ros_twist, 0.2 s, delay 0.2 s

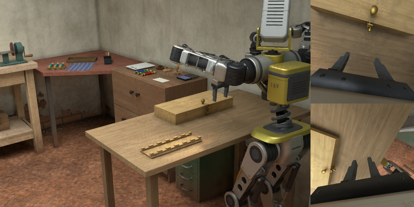R 358 -199 241, 0 0 -100, -77 -64 0, 31. L 361 45 151, 17 -5 -98, 10 -99 7, 74. Base. Camera -1274 1376 833, 83 -46 -32, -50 -86 -4

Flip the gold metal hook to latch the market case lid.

right_twist: {linear: {x: 0.000, y: 0.000, z: 0.000}, angular: {x: 0.00, y: 0.00, z: 0.00}}
right_gripper: {position: 0.031}
left_twist: {linear: {x: -0.005, y: 0.000, z: 0.003}, angular: {x: 0.03, y: 0.00, z: -0.01}}
left_gripper: {position: 0.074}
cmd_vel: {linear: {x: 0.000, y: 0.000}, angular: {z: 0.00}}
